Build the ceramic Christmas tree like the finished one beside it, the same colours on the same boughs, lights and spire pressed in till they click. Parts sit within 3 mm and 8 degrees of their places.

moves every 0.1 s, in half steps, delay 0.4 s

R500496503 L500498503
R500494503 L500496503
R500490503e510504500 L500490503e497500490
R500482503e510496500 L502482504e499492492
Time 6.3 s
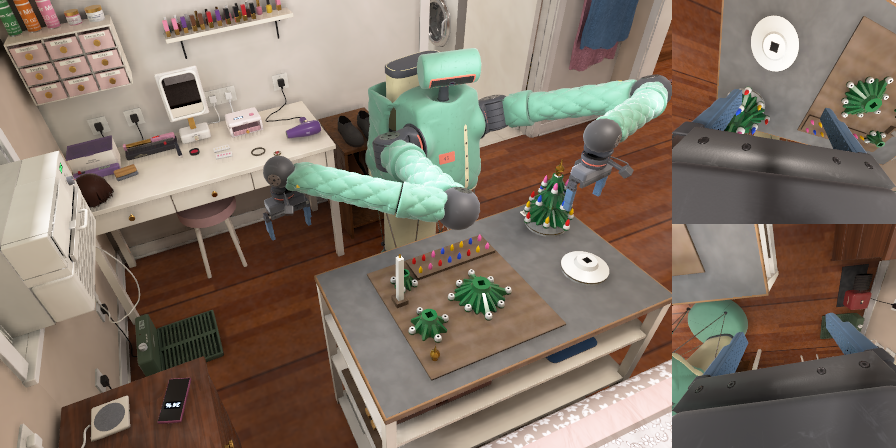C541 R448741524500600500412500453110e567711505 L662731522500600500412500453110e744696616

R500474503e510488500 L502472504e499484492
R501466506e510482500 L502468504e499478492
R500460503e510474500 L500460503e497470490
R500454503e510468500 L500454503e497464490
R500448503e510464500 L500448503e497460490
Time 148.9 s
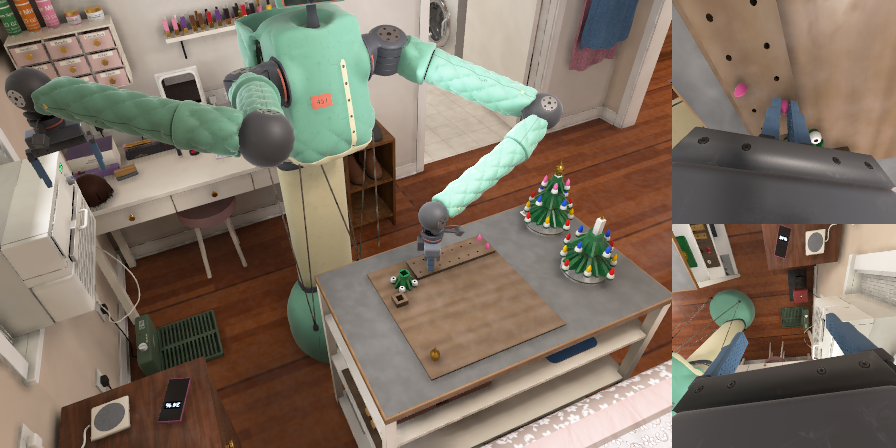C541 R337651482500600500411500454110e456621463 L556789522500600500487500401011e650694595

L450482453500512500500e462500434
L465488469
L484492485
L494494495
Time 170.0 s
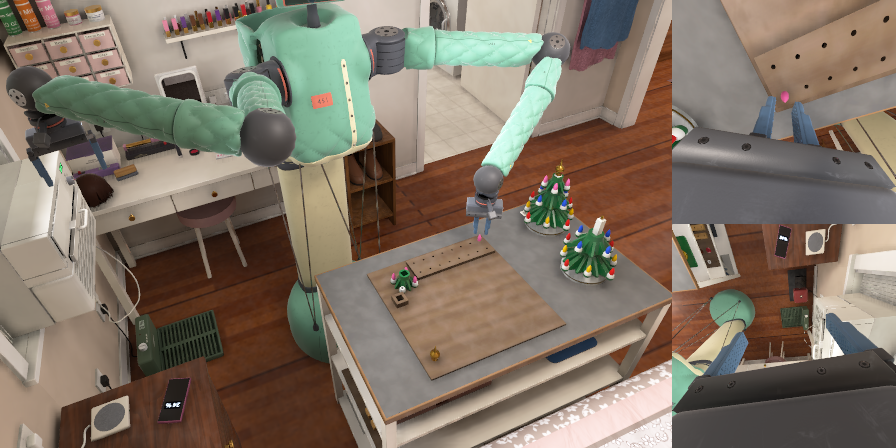C541 R337650483500600500411500454110e456621463 L603783552500600500403500524024e666665642

L497498500
L496498499
hold
hold
hold
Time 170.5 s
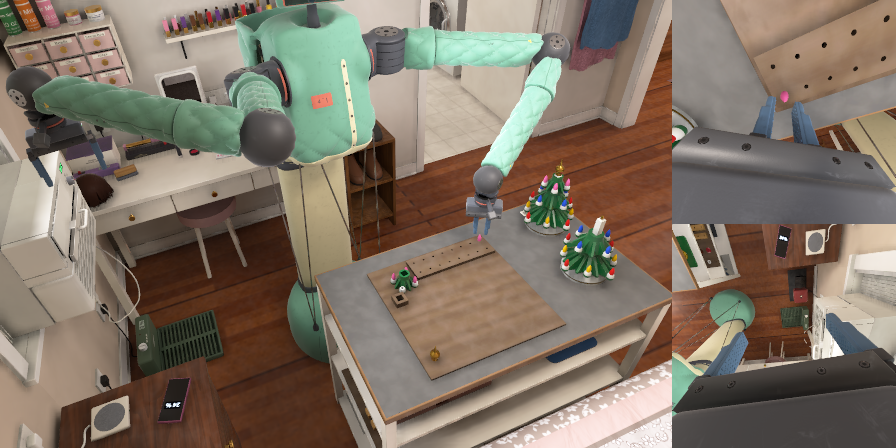C541 R337650483500600500411500454110e456621463 L602783552500600500403500524024e666665642

L499510502
L499524502
L499528502
L500524500
L499516502
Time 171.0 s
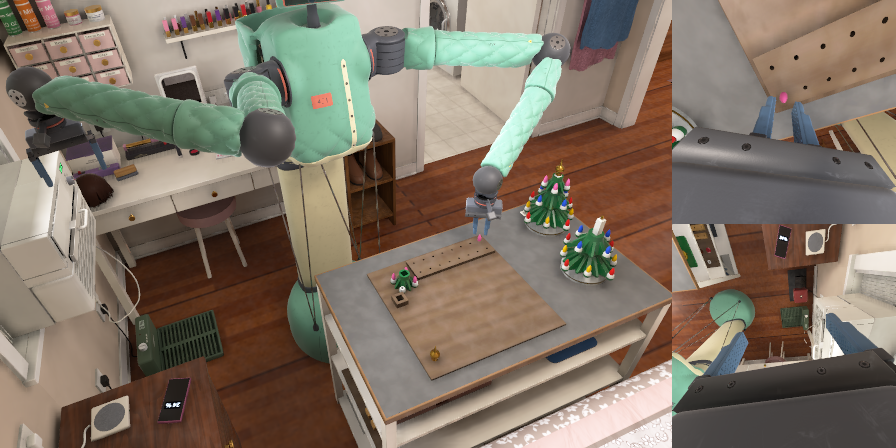C541 R337650483500600500411500454110e456621463 L602783552500600500403500524024e666665642

L499510502
hold
L499498502
L499496502500500500476
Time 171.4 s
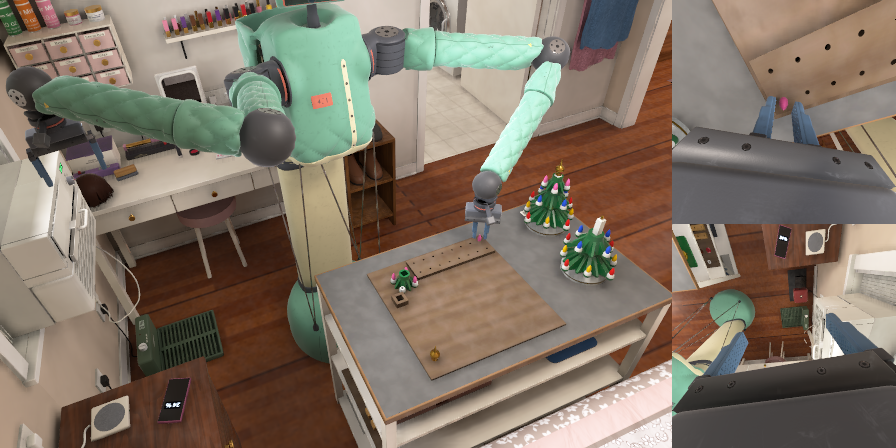C541 R337650483500600500411500454110e456621463 L602788552500600500403500524024e666668640

hold
hold
hold
L497494500
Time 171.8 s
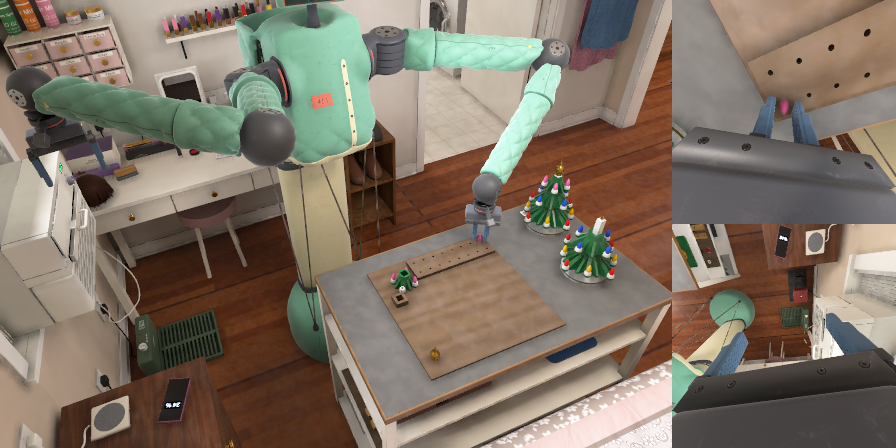C541 R337650483500600500411500454110e456621463 L602790552500600500403500524024e666668639

L496480502
L494462501
L488438493e502476494
L475424484e499472477
L449430467e498478446
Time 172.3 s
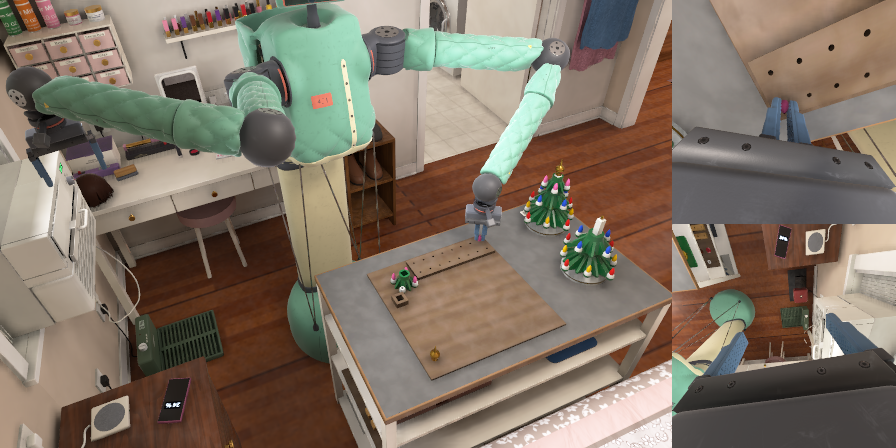C541 R337650483500600500411500454110e456621463 L602790552500600500403500524010e666668639

L429448452e493488412
L415472444
L413488440
L413496440
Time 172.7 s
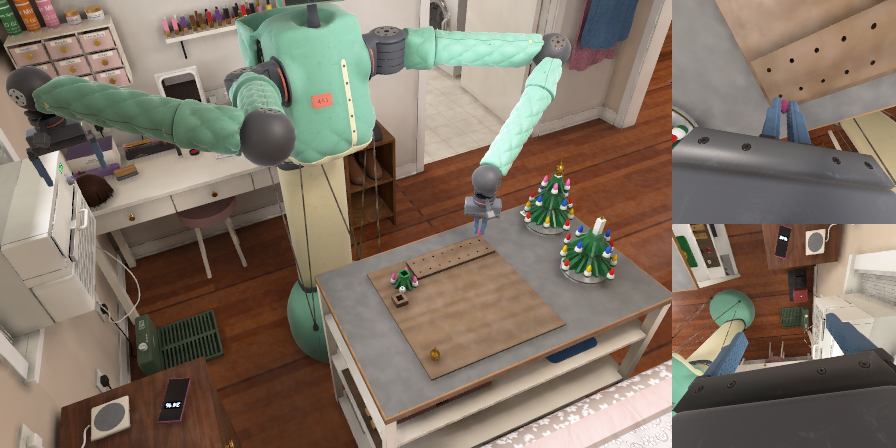C541 R337650483500600500411500454110e456621463 L600779550500600500403500524010e666664640

L411498442e470516383
L409498442e460514376
L409498442
L410498440
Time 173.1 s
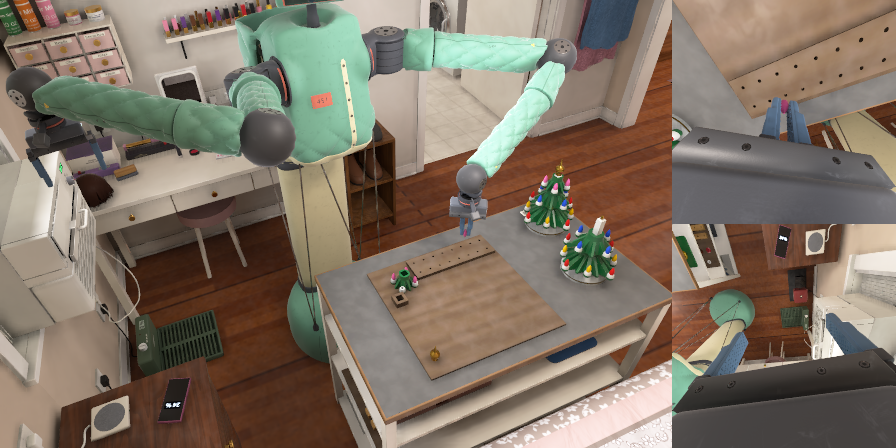C541 R337651483500600500411500454110e456621463 L586772541500600500403500524010e664663621

L408498439e450524393
L413500440e446516395
L413500440
L416500442
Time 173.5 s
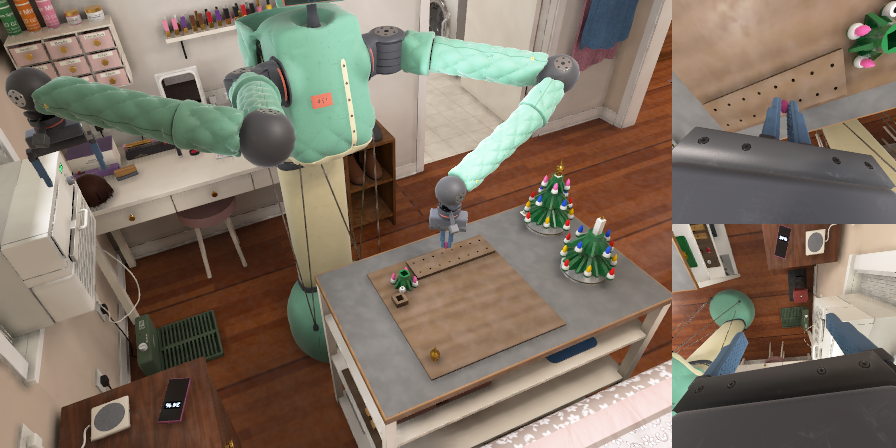C541 R337651483500600500411500454110e456621463 L566772527500600500403500524010e657666598

L416506445
L426516452e440528426
L443526463e447528441
L467528478e465526464
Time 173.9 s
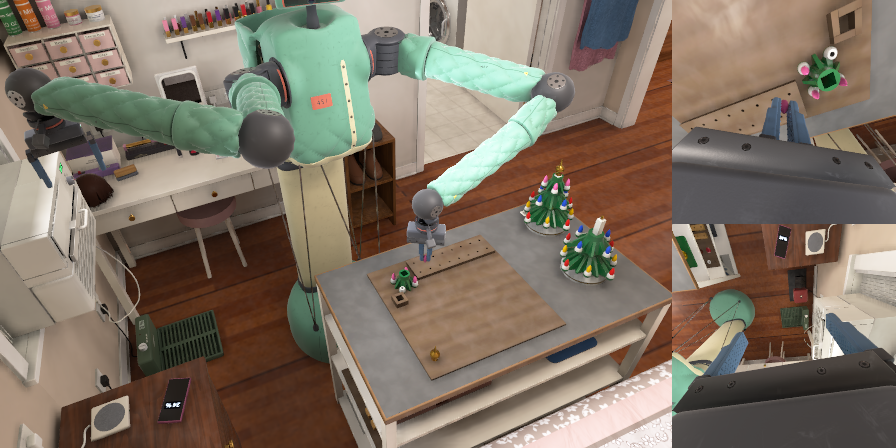C541 R337651482500600500411500454110e456621463 L548772514500600500403500524010e646670577

L486524492e480522483
L496514502
hold
hold
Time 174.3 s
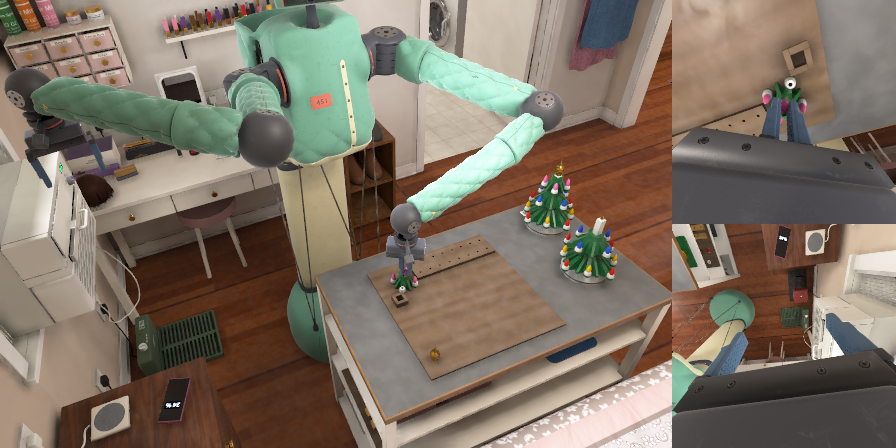C541 R337651482500600500411500454110e456621463 L532776503500600500403500524010e634675561

hold
hold
hold
L503498502
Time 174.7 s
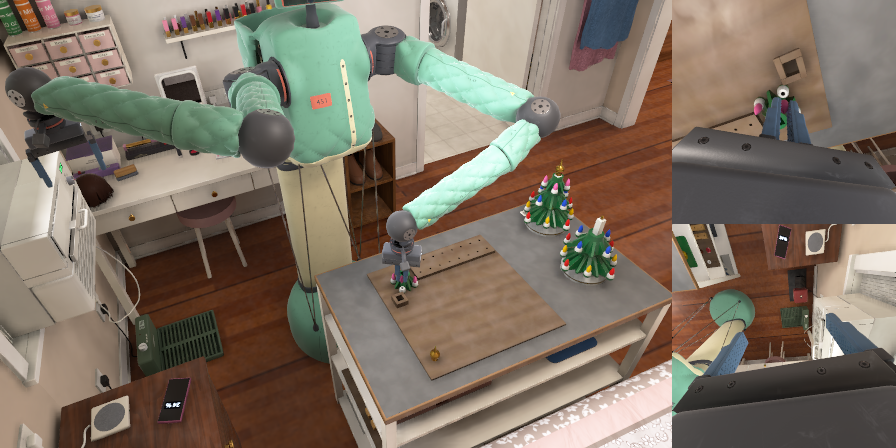C541 R337651482500600500411500454110e456621463 L530780502500600500403500524010e632677560

hold
hold
hold
hold
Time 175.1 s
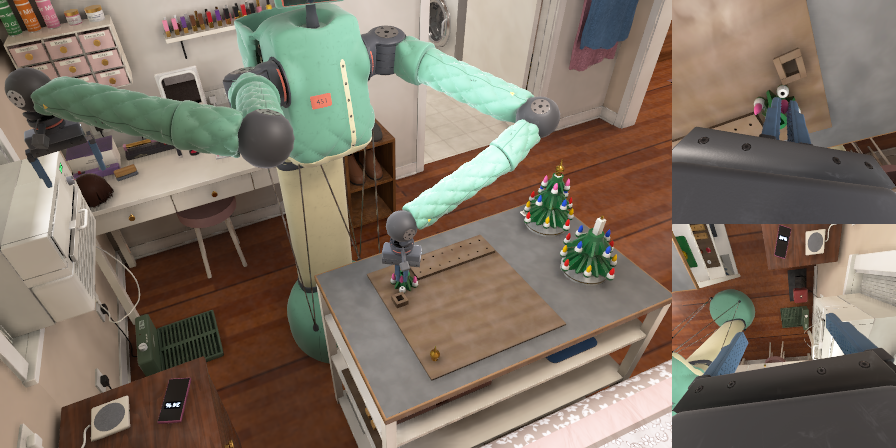C541 R337651482500600500411500454110e456621463 L530780502500600500403500524010e632677560

L502508501
L502520501
L502524501
L502522501
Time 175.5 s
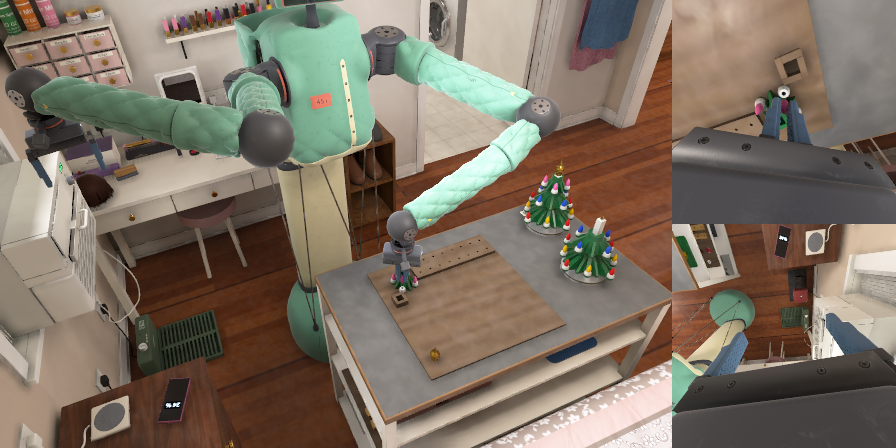C541 R337651483500600500411500454110e456621463 L530780502500600500403500524010e632677560

L500520503
L500518503
L500510503
hold
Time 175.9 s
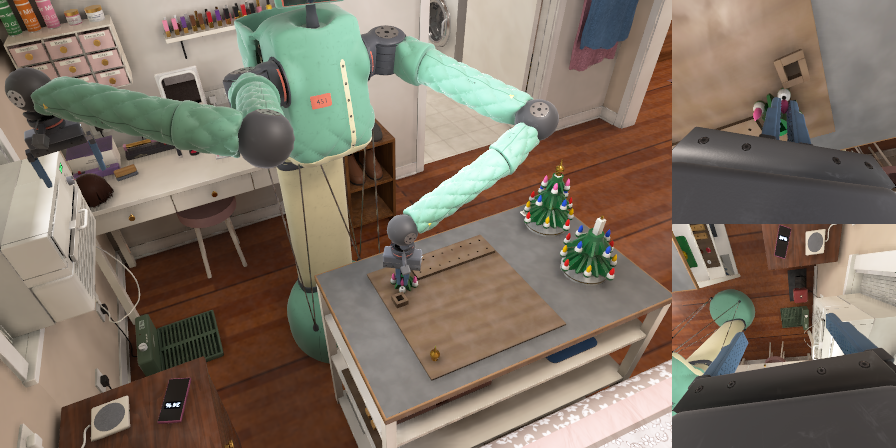C541 R337651482500600500411500454110e456621463 L530784501500600500403500524010e632680560

hold
hold
L500518503
L500532503e489522494
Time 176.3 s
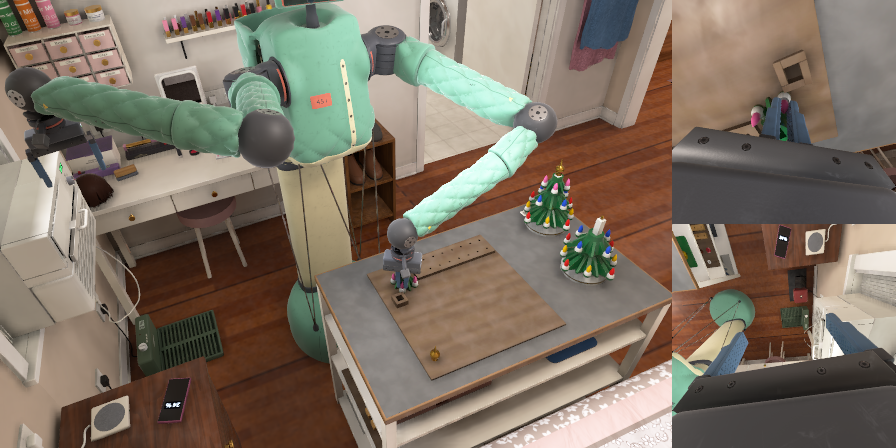C541 R337651483500600500411500454110e456621463 L530787502500600500403500524010e631682560

L500528503e490514493
L502522504e492512494
L502510504
L502500504502500501513
L502498504
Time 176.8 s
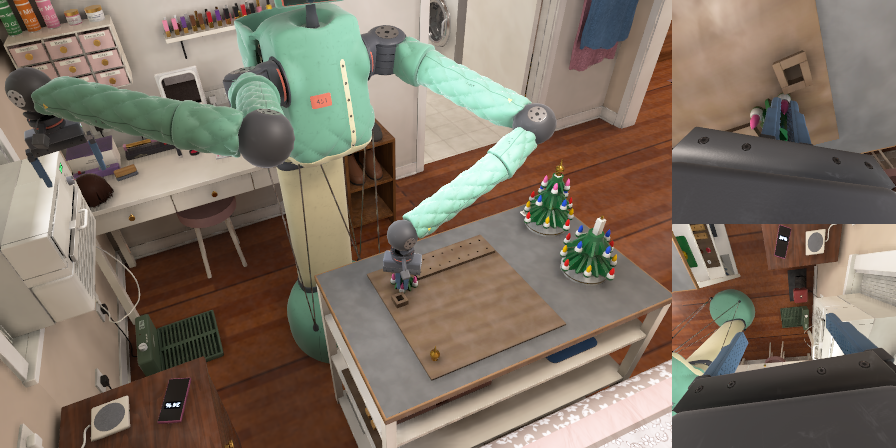C541 R337651483500600500411500454110e456621463 L530788501500600500403500524011e631683560

hold
hold
L499490504
L499478504
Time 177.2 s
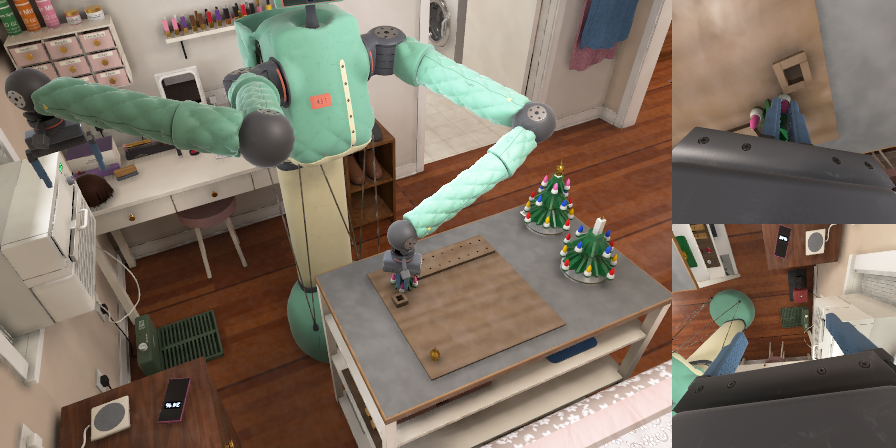C541 R337651482500600500411500454110e456621463 L530788501500600500403500524011e631682559

L500466503498498499500
L502468504500492500500
L502476507500486500526
L503484510500476500500
